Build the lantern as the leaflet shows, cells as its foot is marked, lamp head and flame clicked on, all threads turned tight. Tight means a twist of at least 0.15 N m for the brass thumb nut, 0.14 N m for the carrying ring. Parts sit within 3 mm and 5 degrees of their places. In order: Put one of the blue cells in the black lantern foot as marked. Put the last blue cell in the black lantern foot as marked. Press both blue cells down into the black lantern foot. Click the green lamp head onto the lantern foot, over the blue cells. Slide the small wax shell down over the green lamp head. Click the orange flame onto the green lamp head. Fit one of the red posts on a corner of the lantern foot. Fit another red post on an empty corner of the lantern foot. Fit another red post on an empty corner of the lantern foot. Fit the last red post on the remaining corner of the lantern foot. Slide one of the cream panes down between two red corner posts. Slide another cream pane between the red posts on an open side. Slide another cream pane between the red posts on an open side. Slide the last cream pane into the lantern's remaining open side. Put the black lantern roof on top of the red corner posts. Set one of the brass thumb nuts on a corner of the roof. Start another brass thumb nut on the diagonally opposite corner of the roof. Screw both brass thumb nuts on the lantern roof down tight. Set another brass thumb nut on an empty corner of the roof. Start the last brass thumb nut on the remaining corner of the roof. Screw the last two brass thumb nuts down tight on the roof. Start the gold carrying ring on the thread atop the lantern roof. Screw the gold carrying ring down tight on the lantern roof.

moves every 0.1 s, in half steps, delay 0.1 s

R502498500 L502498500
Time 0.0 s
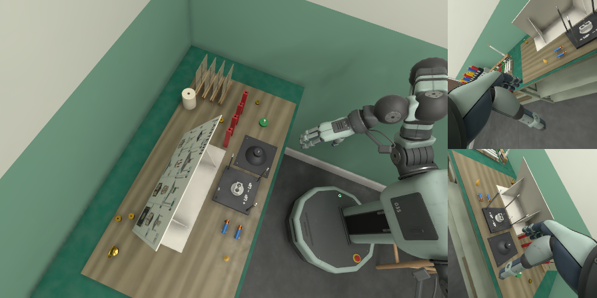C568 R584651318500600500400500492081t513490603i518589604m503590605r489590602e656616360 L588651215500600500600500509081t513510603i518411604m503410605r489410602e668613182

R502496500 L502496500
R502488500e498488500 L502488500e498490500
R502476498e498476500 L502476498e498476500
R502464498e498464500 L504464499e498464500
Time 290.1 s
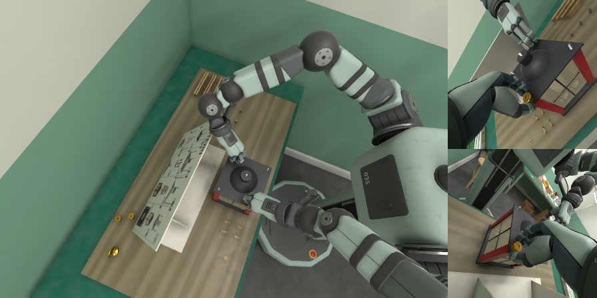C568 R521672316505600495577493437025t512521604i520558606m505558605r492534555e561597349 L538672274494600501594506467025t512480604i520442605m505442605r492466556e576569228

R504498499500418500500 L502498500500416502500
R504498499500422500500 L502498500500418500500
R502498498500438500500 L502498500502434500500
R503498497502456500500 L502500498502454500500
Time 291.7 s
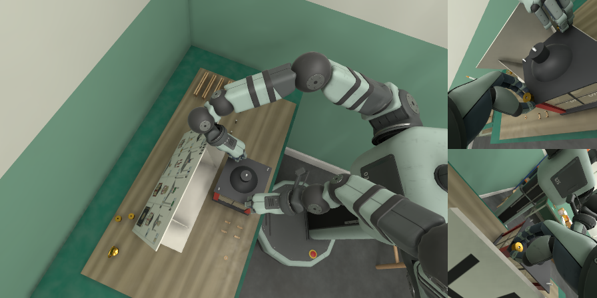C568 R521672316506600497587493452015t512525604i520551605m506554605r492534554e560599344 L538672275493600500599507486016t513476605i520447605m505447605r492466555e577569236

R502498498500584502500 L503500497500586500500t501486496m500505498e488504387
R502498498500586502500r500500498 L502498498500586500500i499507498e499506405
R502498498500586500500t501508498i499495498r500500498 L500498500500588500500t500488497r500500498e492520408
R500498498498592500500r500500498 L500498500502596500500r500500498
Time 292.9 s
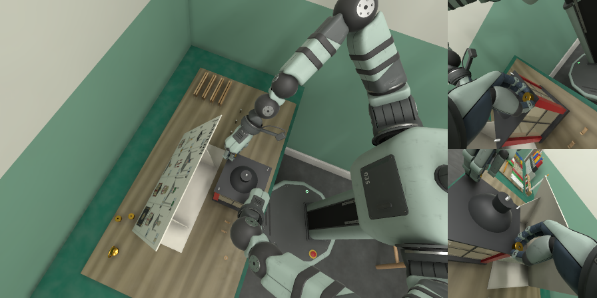C568 R521672315495600496414494450014t513526604i520551605m505554605r492535547e582581370 L538672275504600505436506424015t513475604i520447605m505448605r492465548e562585218

R502500502502598502500 L502498500500596500500
R502500502500592502500 L504498501500590500500r500499499
R502498502502586500500 L504498501500584500500
R501498504502570500500e476496398 L504498501498568500500
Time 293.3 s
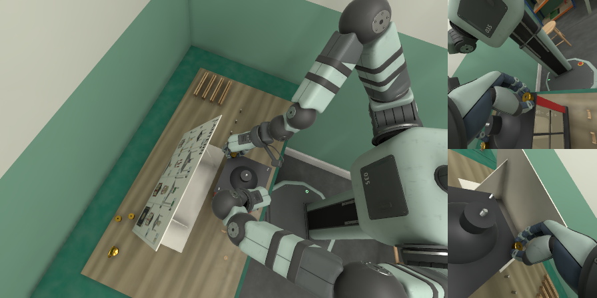C568 R521672315493600500401493513014t514526604i520552606m505554605r492536547e576574347 L538672275507600501402507479015t512475604i520447605m505447605r492465547e559590234

R501498504500552500500 L504496501498548500500
R503498505500530500500 L504496501498528500500
Rt499511497
hold
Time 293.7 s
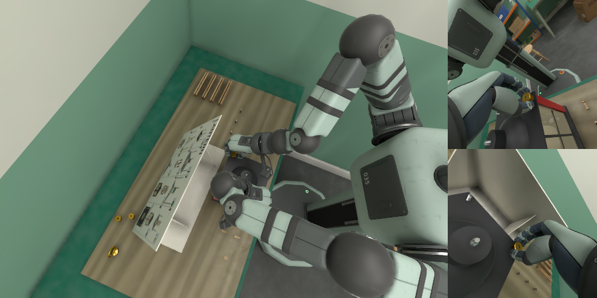C568 R521672316493600502407492537015t514525604i520551605m505553605r492536547e575574338 L538672275507600498400507503015t512475604i520448605m505447605r492464547e559591241

R503500503500502500500
hold
hold
R504498501500500500500t498511497
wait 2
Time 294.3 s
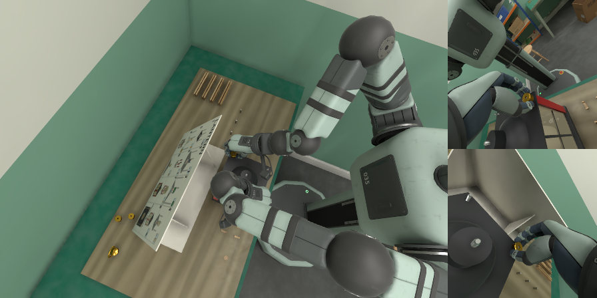C568 R521672316492600502408492537015t513525604i520551605m505553605r492536547e574574337 L538672275507600498400507503015t511475604i520448605m505447605r492464547e559591241

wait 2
R503500503500496498500t499506498i500497499m500497499 L504498499502496502500t501494499i500503499m500503499
R503500505500488498500t500499500i500499500m500499500 L504498499502490502500t501500500i500501500m500501500
R503498505500470498500i500501500m500501500 L504496499500472500500t500501500i500499500m500499500
R503498503500452498500 L504496501500450500500
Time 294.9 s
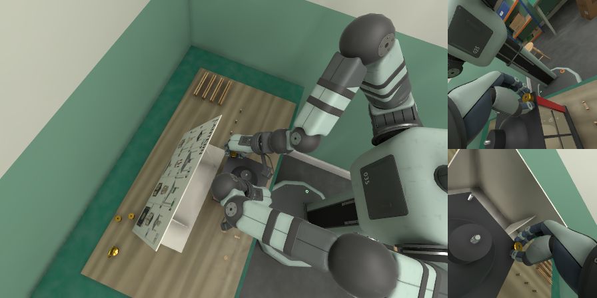C568 R521672316492600502404492528017t514523604i520552606m505554606r492536547e575574341 L538672275507600500400507493017t511477605i520447605m505447605r492464547e559590239

R502500500500430498500t499500500i499501500m500502500e521508599 L502498500500430500500t500500499i500498500m500498500
R502500500500414498500t499499500m500502500 L502498498500416500500i500498500
R502498500498406500500t500496500i500503500m500504500 L502498498500408500500t501502500i500497500m500497500
R502496500498402500500i500503499m500503500 L502496498500404500500t501503500
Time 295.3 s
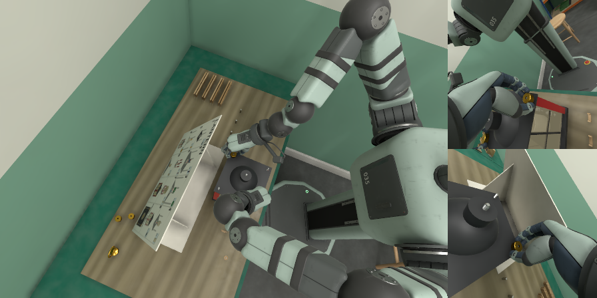C568 R521672316494600498404493473021t513522604i520555606m505556605r492536547e581578363 L538671275505600503420506440020t511478604i520445605m505445605r492464547e561586224

R500498500498398500500t500498500 L502498498500400500500t500502500
R500498498498392502500i500502500r500499502 L503500497500396500500t500501500i500498500m500498500r500501502
R500498498498388502500t500501500i500502500r500499504 L503500497502392500500r500501504e537474435
R500498498500388502500r500499505 L500498498502390500500t501500501r500501504
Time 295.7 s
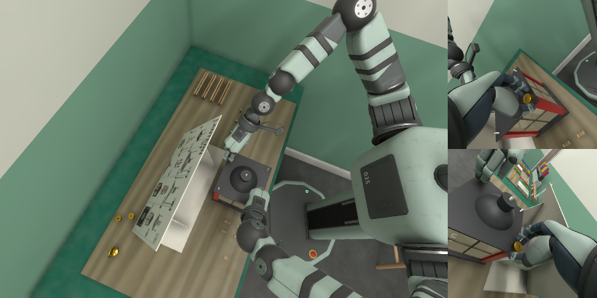C568 R521672316497600493449493414025t513520604i520558605m505558605r492535549e581586375 L538672275502600506482506402025t512480604i520442605m505442605r492465548e568580209

R500498498500388500500r500499505 L500498498500388500500r500501505
R502498500500388500500t499500500r500499504 L502498498498388500500r500501505
R502498500500390500500r500499503 L502498500500392502500e523460546
R504500501500400500500 L502500500500400502500e511470560
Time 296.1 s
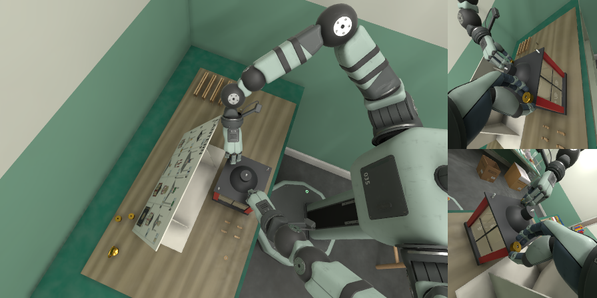C568 R521671316501600493526493404025t513520604i520558605m505558605r492534554e570591363 L538672274497600504558505419025t512480605i520442605m505442605r492466554e575572210

R504500499500408498500r500500501 L502500500500406502500r500500501e498484571
R502498498500414498500r500500501 L502498500500412502500e499488594
R502498498500418500500 L500496500500416502500e509488617
R504498501500420500500 L500498500500418500500e509498617
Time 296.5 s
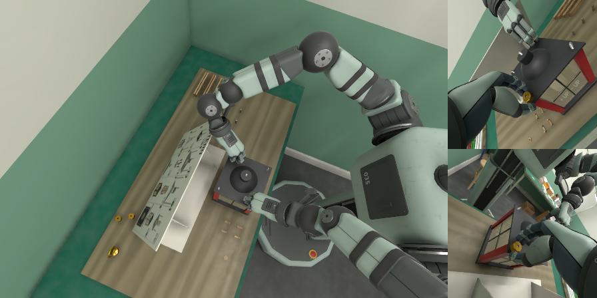C568 R520672316505600495578493438025t512520604i520558605m505558605r492534555e561597348 L538672274493600501595506469025t512480605i520442605m505442605r492466555e576569228

R504498501502420500500 L502498502500418500500e511508609
R502498498502422500500 L502498500502420502500
R503498497500438500500 L502498498502436502500
R503498497500458500500 L502498498500456500500
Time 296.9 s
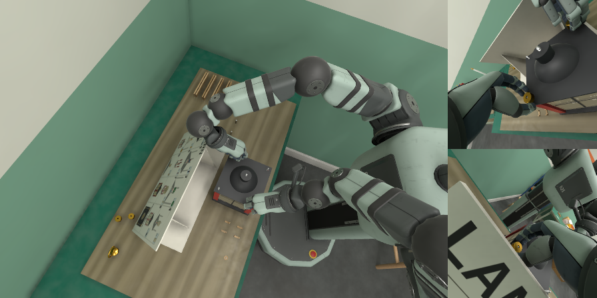C568 R520671316507600499599493487025t512520604i520558605m505558605r492534555e558602335 L538672275492600498597508522025t512480605i520442605m505442605r492466555e579570248

R502498498500480500500 L502500498500476500500
L502500498
R504500501502500500500
hold
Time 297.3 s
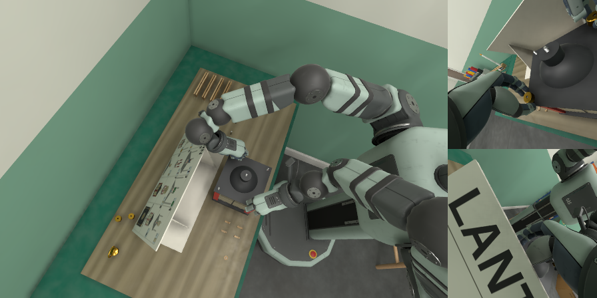C568 R520671316507600500600493496025t512520604i520558605m505558605r492534555e558602333 L538672274493600497594508533025t512480605i520442605m505442605r492466555e580571251

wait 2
R502498498
Rt500504500i500497500m500496500 Lt500495500i500504500m500504500
R504500499500502500500t500505500i500495500m500495500 L502500500500504500500t500494500i500506500m500505500
R504500501500508500500t500505500m500494500 L502500500500510500500t500494500m500505500
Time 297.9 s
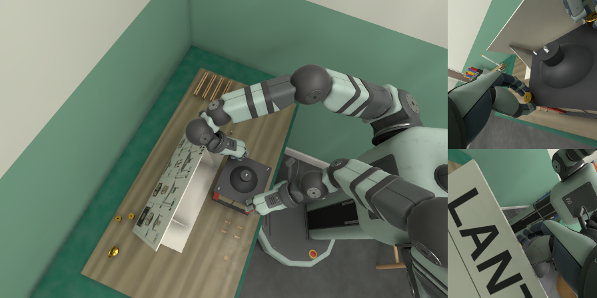C568 R520671316507600500600493496022t512522605i520557605m505556606r492534555e558602333 L538672275493600497594508532021t512478605i520444606m505444605r492466555e580571251

R504500501500518500500t500502500i500495500m500494500 L502500498500516500500t500499500i500506500m500505500
R504500499500534500500t500499500i500495500m500499500 L500498498500532500500i500501500m500505500
R504500499500556500500i500495500 L500500498500556500500t501493498i500503499m500501499
R502498500500572500500t501505499i500499500m500497499 L502500498500574500500t501487497i499505498m500502498r500500498
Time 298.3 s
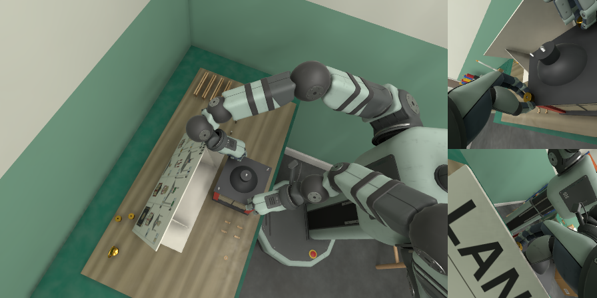C568 R521672316507600499597493478017t512522605i520552606m505553606r492534555e558601339 L538672275493600498599508514017t513477605i520447606m505448606r492466555e578569244

R502498500500582502500t502511498i499499499m500494498r500500498 L502500498500582500500t501483495i499507497m500504497e478498388
R502498498500584502500t502512497m500493497 L500500498500584500500r500500497e490498389
R502498498500584500500i499497498r500500497 L500498498502586500500t500488496i499507498e499500402
R502498498498584500500t500509497 L500498498502586500500t500487496r500500498
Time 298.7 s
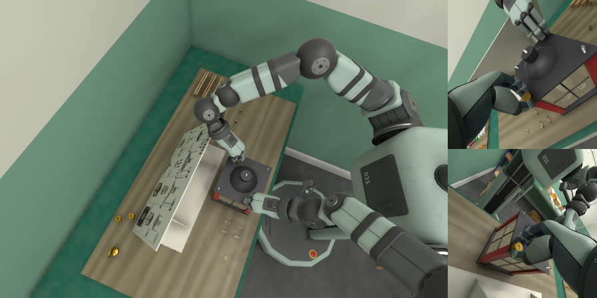C568 R521672316505600495569493428015t513525605i520552605m505553606r492534554e564595353 L538672275494600502590506457014t513474605i520447605m505448605r492466553e576568222

R502498498500590502500r500500498 L500498500500590500500m500505498r500500498e480536395
R502498498500598502500r500500498e552478579 L500498500500600500500t500488497m500504499r500500498
R502498498500602500500 L502496500502606502500t500488496r500500498
R500498500500604500500i500498500r500500498 L502498500502608502500t500486496i498508498m500505498r500500498
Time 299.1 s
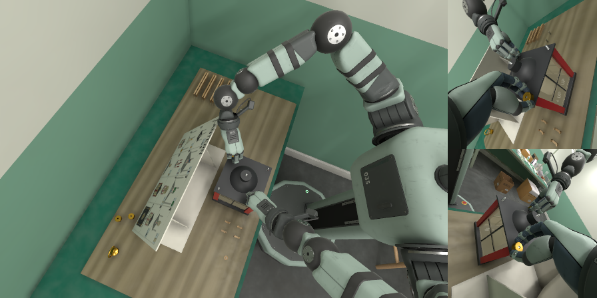C568 R521672316501600493509493401015t513524604i520551604m505553606r492534551e574590369 L538672275498600505544506410015t513474605i520447606m505447605r492466550e572577205

R500498500500606500500 L502498500502608500500r500499498
R502498500500606502500t500510498r500500498 L502498500500608500500
R502498500500606502500t500511497i499496499m500492497r500501498 L502498500500608500500r500499499
R502498500502608500500t501512497 L502498500500608500500
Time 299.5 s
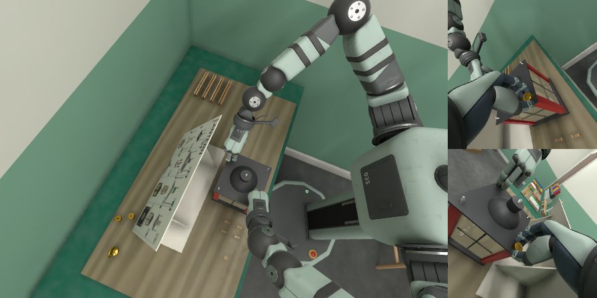C568 R521672315496600494438493422015t512525604i520552605m505554606r492534549e583585375 L538672275502600506469506405015t513474605i520447606m505447605r492465548e565583211

R502498500502606500500t501512496i499495498m499490496e484466441 L504498501500604500500
R502498500502600500500r500501499 L504498501500598500500r500499499
R502500502500594502500t501511497 L504498501500592500500t499490497i499507498m500504499
R502498502500588502500 L504498499500586500500t499491498i499506498
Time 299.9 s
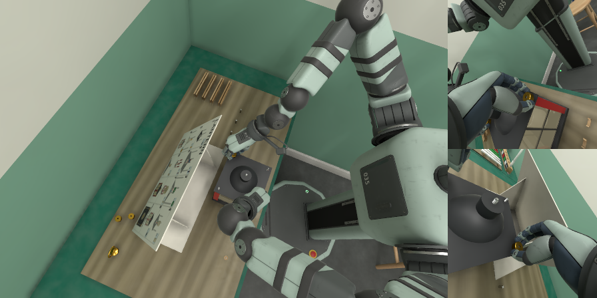C568 R521672316494600498402493483014t513526604i520552605m505554606r492535548e578577358 L538672275506600503413507450015t513474605i520447606m505447605r492465547e559589228

R502498502502580500500t499511497r500501499 L504498499500578500500
R502498502502560500500t499512497e478500413 L504498501498558500500t500491497
R503498503500540500500 L504498501498538502500t501490497
R503498505500522500500m500491497 L504498501500518502500
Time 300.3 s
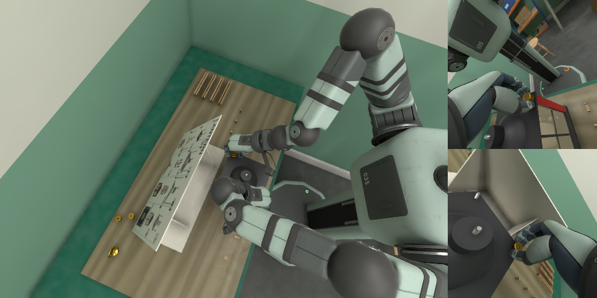C568 R521672316492600502405492531015t513525604i520552605m505553606r492536547e575575339 L538672275507600499400507498015t512475605i520447606m505447606r492464547e560591241

hold
R503498503 L504498499500500500500
hold
R504498501500500500500
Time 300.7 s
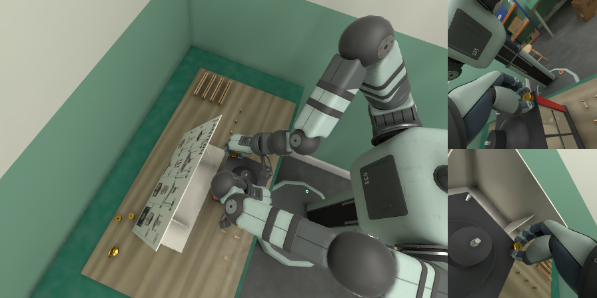C568 R521672316492600502408492537015t513525605i520552605m505553606r492536547e574575338 L538672275507600499400507503015t512475605i520447606m505447605r492464547e560591241

hold
Rt498512496m500491496
hold
Rt498509497i499497499m500493497 Lt501492498i500504499m500503499
R503498503500496498500t500503499i500499500m500498499 L504498499500496500500t500497500i500501500m500501500
R503498503500488498500t501500500i500501500m499500500 L504498499500488500500t500501500i500499500m500499500
R503498503500470498500t500499500m499501500 L504498499500470500500
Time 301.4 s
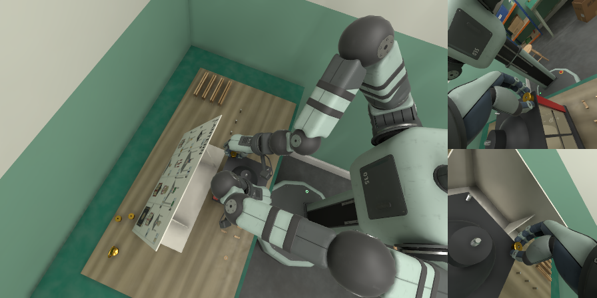C568 R521672316492600502407492535016t514524604i521552605m506554606r492536547e575575339 L538672275507600499400507501016t512476605i520447606m505447606r492464547e560591240

R503500503500450498500i500501500 L502498498500452500500i500499500m500499500
R502500502498430498500t499499500m500501500e521508601 L502496498500430500500t501500500i500498500m500498500
R502498500498416500500t500497500i500502500m500503500 L502496498500416500500t501502500i500497500m500497500
R502496498498406500500t500496500i500504500m500504500 L502498498500408500500t501504500i500496500m500496500
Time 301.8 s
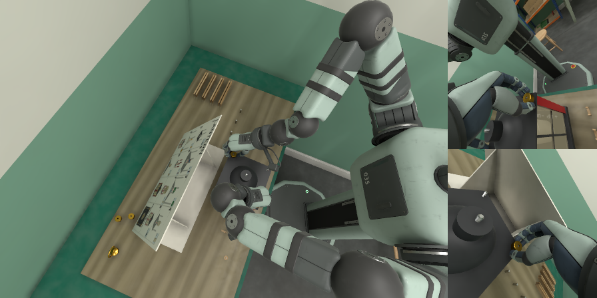C568 R521672316493600500400493497019t514523605i521554605m505555607r492536547e579576358 L538671275506600501408507462020t512477605i520445606m505445606r492464547e560588227

R502498498500402500500i500504499 L502498498500404500500
R500498500498400502500t500499500i500502500m500503500r500499502 L502498498500402500500t500501500r500501503
R500498500498394502500i499500500m500501499r500498505 L502498498502396500500r500501504
R500498500500390502500t499500500r500498505e480540516 L500500498502392502500r500500505e538476433
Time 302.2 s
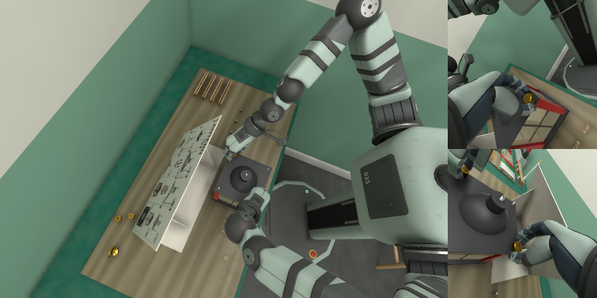C568 R521672316495600495426493433026t513520605i521558605m505559606r492536548e583585375 L538671275504600505454506411026t512481605i520442606m505442606r492465549e566582211

R500498500500386502500i499500500r500498505 L500498498500388502500r500501505
R500498498500386500500m500499500r500499504 L502498498500388500500r500501504
R502498498500388500500t500501500r500500503 L502498498500388500500r500501503
R502498498500392500500 L502500498500392500500
